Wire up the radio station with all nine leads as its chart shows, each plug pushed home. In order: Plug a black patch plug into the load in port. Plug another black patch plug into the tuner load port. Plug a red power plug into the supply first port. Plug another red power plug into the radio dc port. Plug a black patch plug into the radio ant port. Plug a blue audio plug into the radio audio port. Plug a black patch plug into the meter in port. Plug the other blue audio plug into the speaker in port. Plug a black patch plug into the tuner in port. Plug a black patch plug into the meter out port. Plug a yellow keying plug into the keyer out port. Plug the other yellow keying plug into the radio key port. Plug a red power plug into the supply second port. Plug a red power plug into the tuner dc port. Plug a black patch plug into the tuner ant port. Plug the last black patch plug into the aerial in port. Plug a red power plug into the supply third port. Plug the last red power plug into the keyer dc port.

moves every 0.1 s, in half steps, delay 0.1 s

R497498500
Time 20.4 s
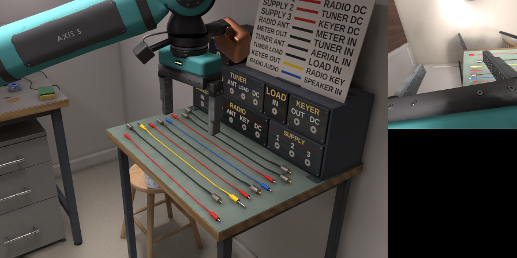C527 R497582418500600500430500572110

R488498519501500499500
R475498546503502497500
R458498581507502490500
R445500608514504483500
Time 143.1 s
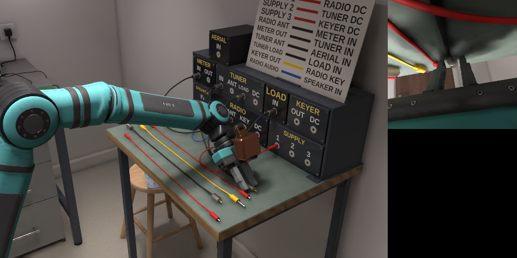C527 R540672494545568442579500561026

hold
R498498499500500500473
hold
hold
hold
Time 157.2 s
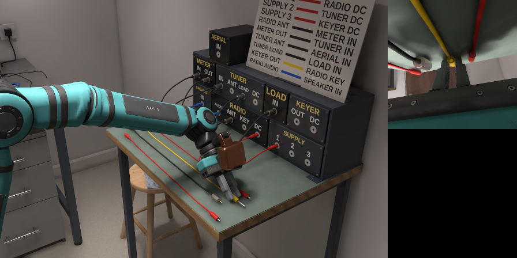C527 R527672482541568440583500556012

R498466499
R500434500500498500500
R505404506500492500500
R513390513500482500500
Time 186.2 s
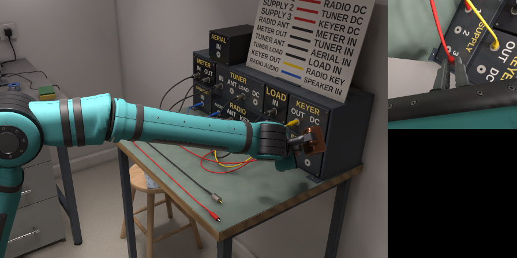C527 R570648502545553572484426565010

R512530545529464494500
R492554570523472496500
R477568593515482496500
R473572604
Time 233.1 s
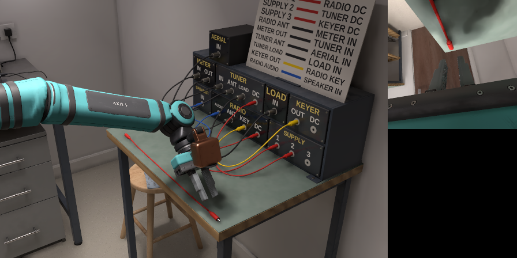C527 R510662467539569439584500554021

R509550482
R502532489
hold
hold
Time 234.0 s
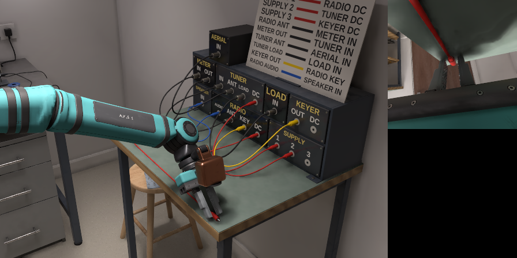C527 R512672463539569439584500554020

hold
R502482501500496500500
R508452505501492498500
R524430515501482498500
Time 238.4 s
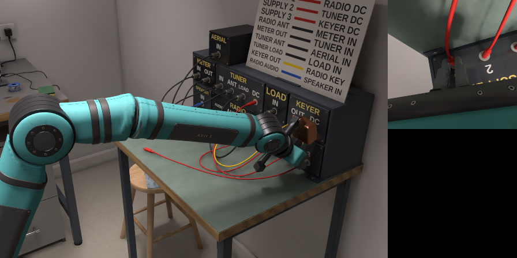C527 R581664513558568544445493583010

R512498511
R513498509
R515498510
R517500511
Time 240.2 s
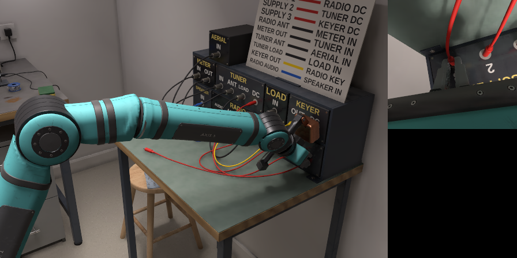C527 R582664515558569544445493583010

hold
hold
R493490496
R484478487501500498500
R474464478
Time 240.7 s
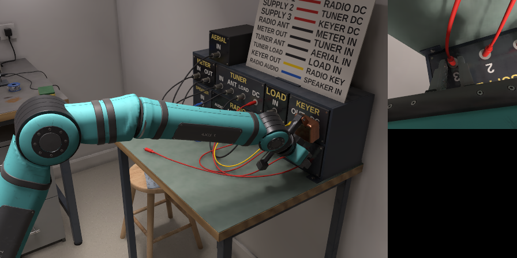C527 R582664515558569544445493583020

R466454472
R461448472
R460446471
R463446473
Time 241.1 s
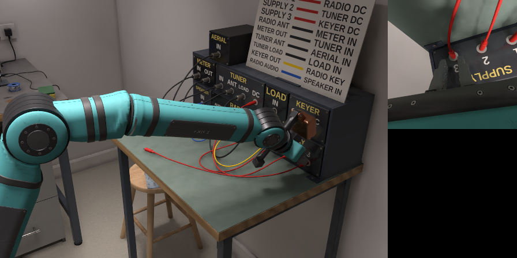C527 R578658511558568545445493583020

R466440475
R470438480
R477432484
R479430488500498500500
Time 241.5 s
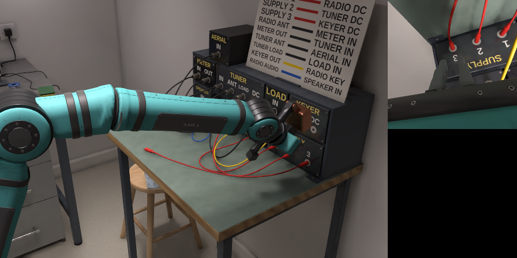C527 R573650507558568544445493583020

R480430494500494500500
R474432499500490500500
R464438507501486498500
R452446513501480498500
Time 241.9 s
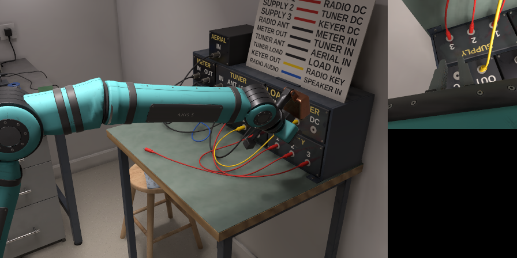C527 R570639506557568546443493582020

R435460517500472497500
R419472524500464497500
R400486529500458497500
R390498532500452497500
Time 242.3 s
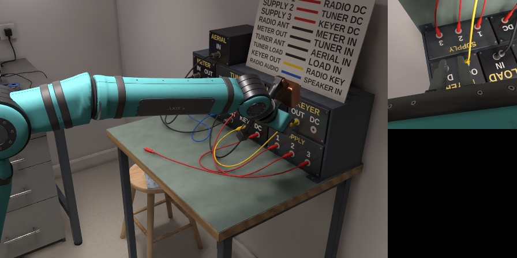C527 R562633508552568553433494574020

R382508534499448499500
R378512534499446498500
R378514534499446498500
R377516534501446497500
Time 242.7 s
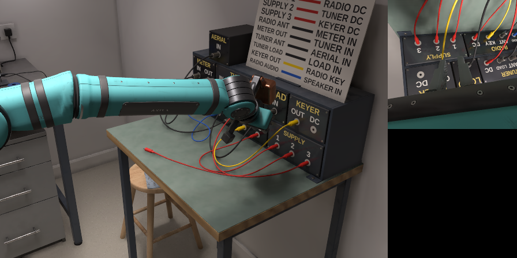C527 R545633513537567564416495554020

R377518533501446497500
R376518532501446497500
R375518532499446498500
R376518531500446500500
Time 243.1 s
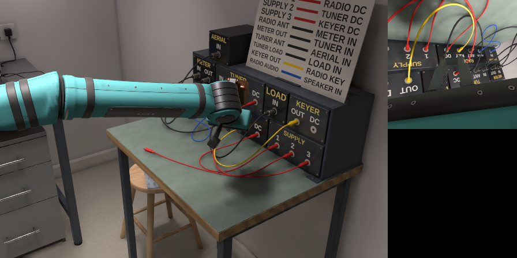C527 R527636518519567572404497528020

R375516530500446500500
R375518529498446498500
R376518527498446498500
R376518527498446498500
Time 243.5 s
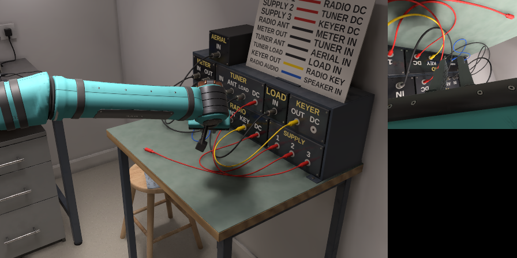C527 R508639523499567574400498500020

R376518526500446498500
R377518525500448498500
R378518525498448500500
R387518524498450499500
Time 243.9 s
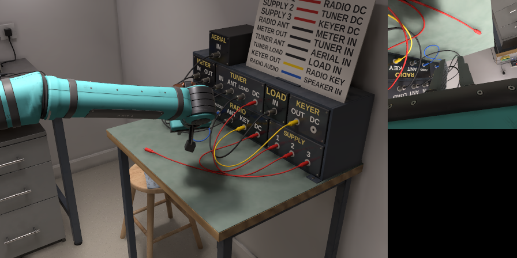C527 R489642527480567571404500473020

R402514520498456499500
R425512513498466499500
R452506507
hold
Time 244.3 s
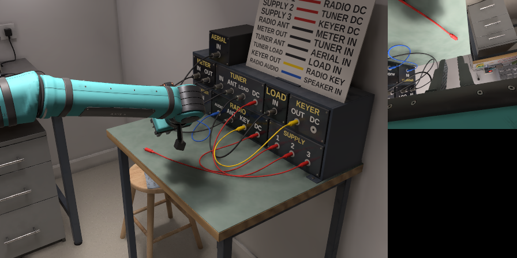C527 R473645531464568564413501451020

R490498501500496500500
hold
hold
hold
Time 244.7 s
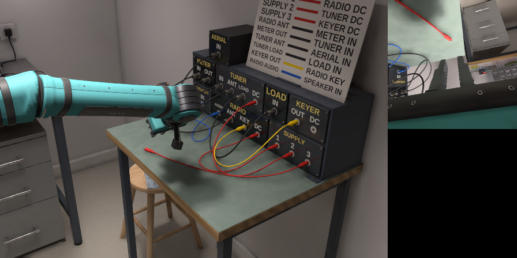C527 R471645531461568562415501447020

R490516520500490500500
R482534540500478500500
R472554563500466500500
R468564575499460502500
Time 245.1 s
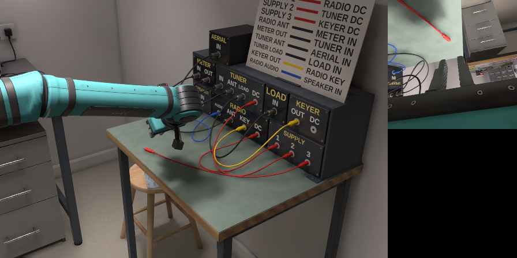C527 R469648535458568559419501442020

R464568581500458500500
R464572580500458500500
R468578566501466501500
R473580547501476501500
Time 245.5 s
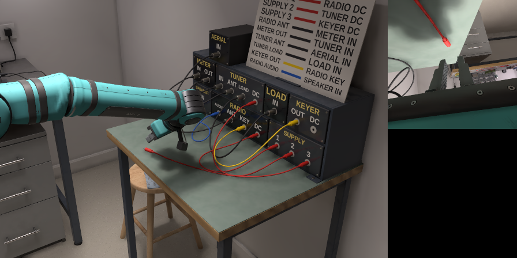C527 R464659547446569548434500425020

R481570527
R486554514
R490534507
hold
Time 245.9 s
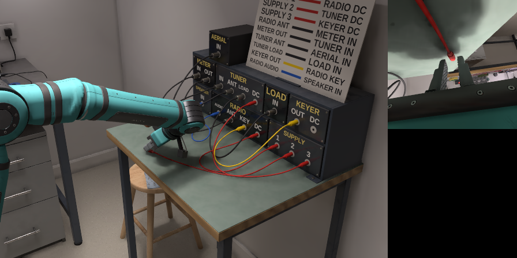C527 R461670552442568544440500420020

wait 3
R499496498500500500479
hold
hold
R499498498
hold
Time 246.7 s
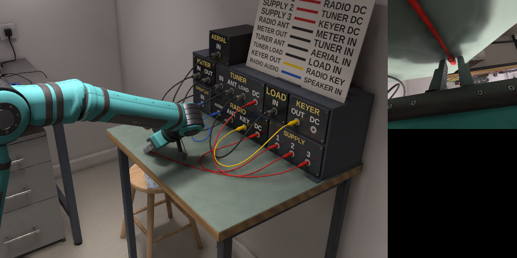C527 R461672552442568544440500420020

hold
hold
hold
R499492498
R506466495499504498500
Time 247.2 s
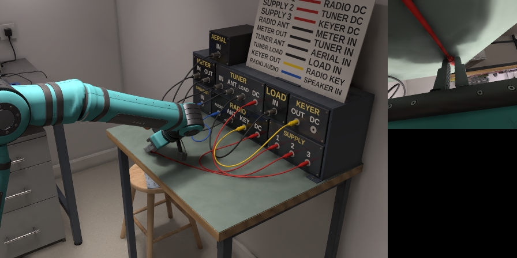C527 R461672552442568544440500420010

R520434493499510498500
R545414483500524500500
R571412475500536500500
R593420467500546500500
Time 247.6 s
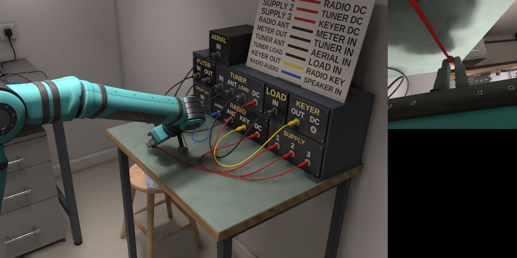C527 R463665551444568547436500423010

R604428462501552499500
R607434461501554499500
R607436459501554498500
R608440459500554500500
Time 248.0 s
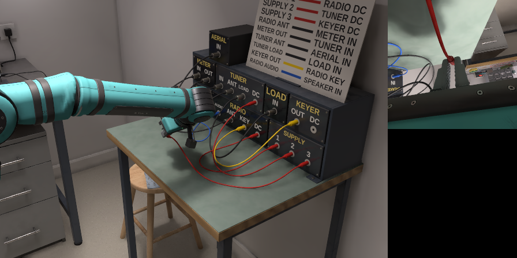C527 R478653546457568559419500442010

R607442460500554500500
R609448460501554498500
R609456460501554498500
R610464458501554498500
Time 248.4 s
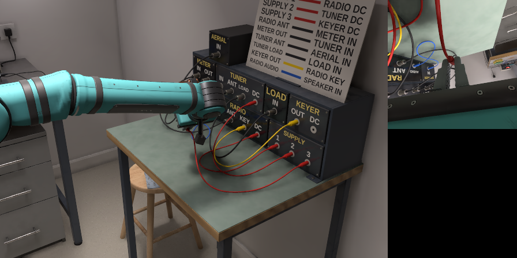C527 R495644540475568569406500467010

R611470458501556498500
R611472457500556498500
R608474455500556498500
R608474455500554498500
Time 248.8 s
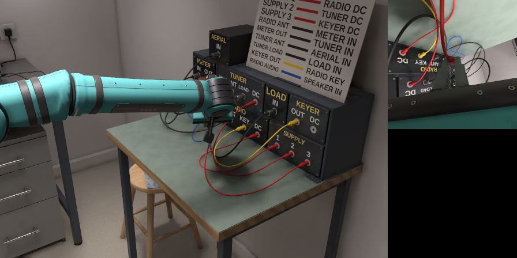C527 R513639534496568573400500495010

R609474455500554498500
R610474455500554498500
R610474453500554498500
R610474453500554498500
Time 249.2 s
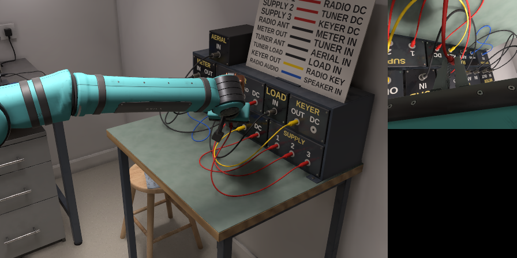C527 R530635527517568571403500524010

R609474452499554498500
R608476452499554498500
R608478452499554498500
R608484451501556497500
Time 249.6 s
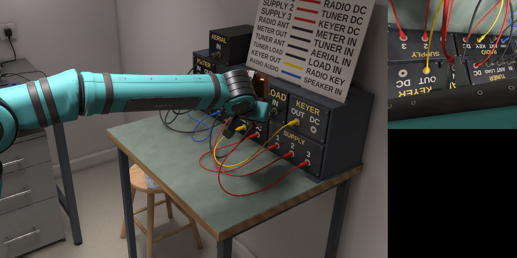C527 R547632519537568563414500550010

R607490451501554497500
R610504459500552497500
R613518469499548499500
R602526489499536499500
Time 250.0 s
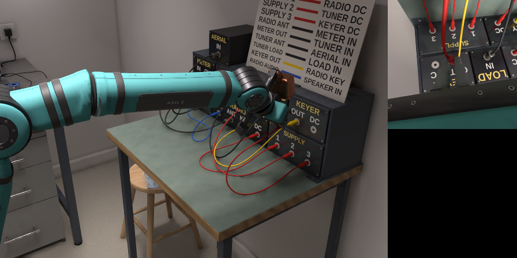C527 R564630512553568551431500573010

R583526504500524500500
R552516511
hold
hold
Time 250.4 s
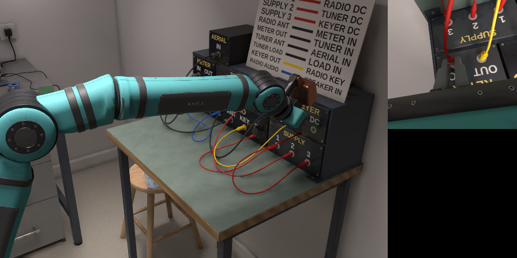C527 R578634511561568541444500583010

hold
hold
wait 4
R501498506498502499500
R506498509499504497500
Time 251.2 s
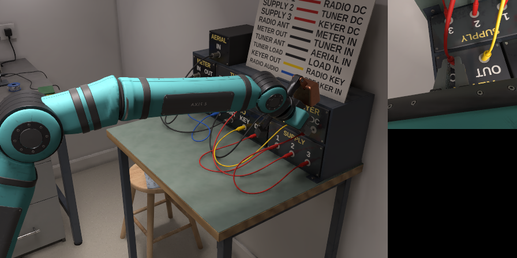C527 R580635511561568541444500583010

R509498511
R511498512
R511496509500502500500
R511498509
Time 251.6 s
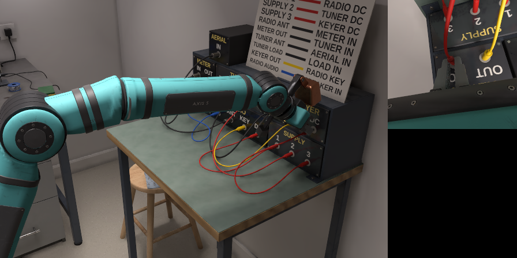C527 R581635513562567540446501584010

R510498511
R512498510
R514500511
R516500512
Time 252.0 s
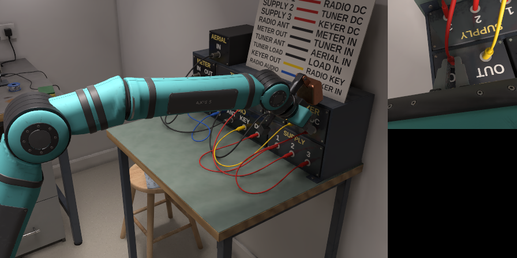C527 R583635514562568539446500584010

R516500512
R512500510
R504500505
R499498502
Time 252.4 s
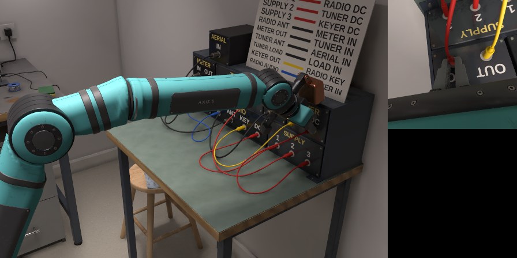C527 R584635514561569539446500584010

hold
hold
hold
R497496501500500500500
hold
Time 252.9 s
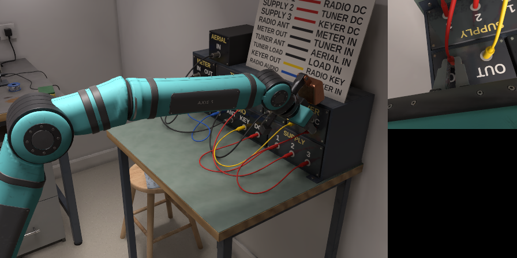C527 R584635514562568539446500584010

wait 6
R496496500500500500523
hold
hold
hold
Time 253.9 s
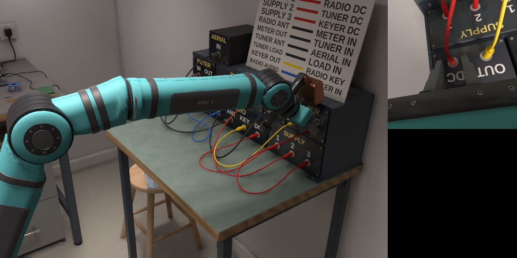C527 R583635514562568539446500584033

hold
R486482496501500498500
R465460492502500497500
R437438495503500495500
R407424507503500495500
R388424523504500493500
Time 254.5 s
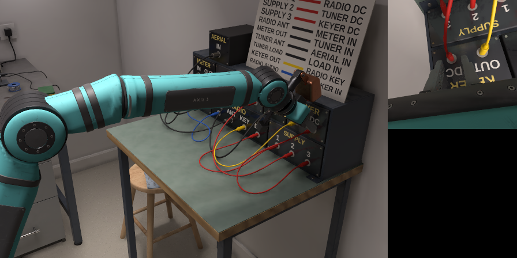C527 R580631513562567540446500584033

R375430536505498492500
R369436545505498492500
R367440548506498490500
R366442549505500492500
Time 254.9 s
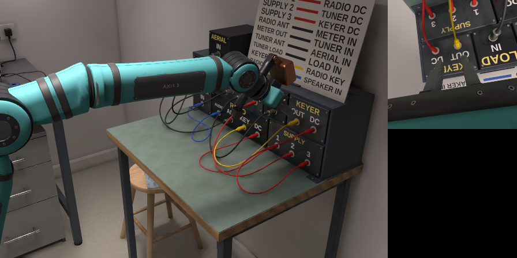C527 R562620518565564542446500584033

R366442549507500490500
R366440549505498492500
R367440548506498490500
R367440548507498490500
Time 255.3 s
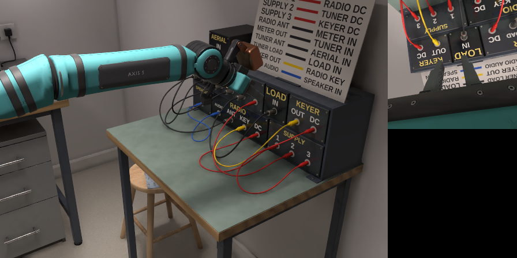C527 R542612526568559544446500584033

R367442547507498490500
R366442549505498492500
R366442548505498492500
R368442548505500492500
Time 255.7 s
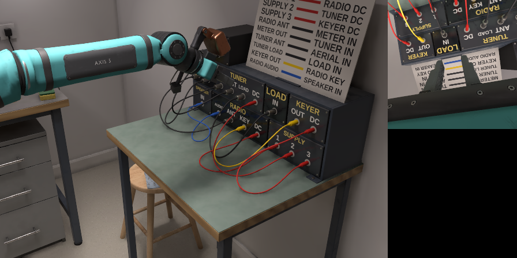C527 R522603533571554546445501584033

R374444546505500492500
R388448539507500493500
R409460533506498494500
R436472521
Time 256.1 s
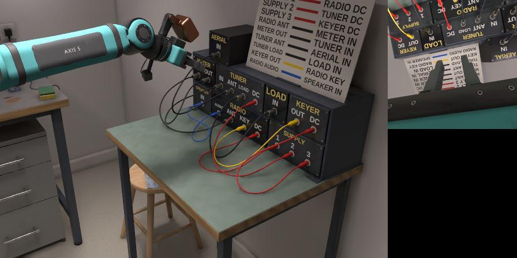C527 R502594540573549547445501584033

R463484512502498497500
hold
hold
hold
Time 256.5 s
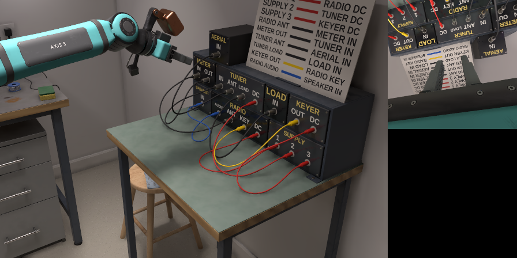C527 R494591543574547549445501583033

hold
hold
hold
R499498497
R501498496
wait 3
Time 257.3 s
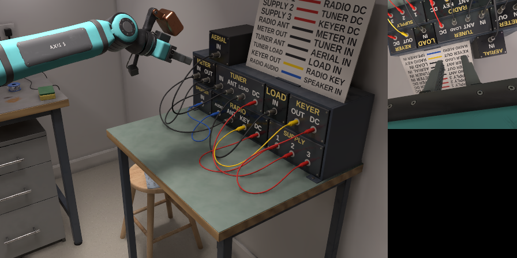C527 R494591543574547549445501583033

hold
hold
hold
hold
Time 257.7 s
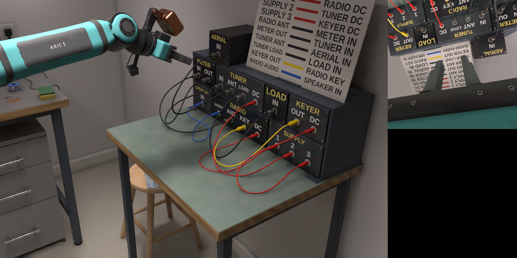C527 R494591543574547549445501583033

hold
hold
hold
hold
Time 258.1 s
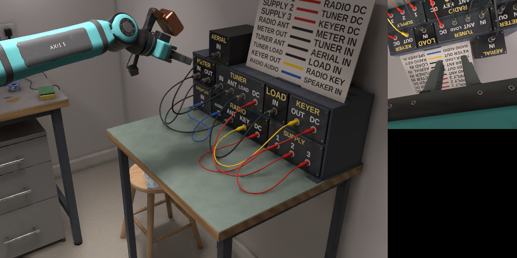C527 R494591543574547549445501583033

done
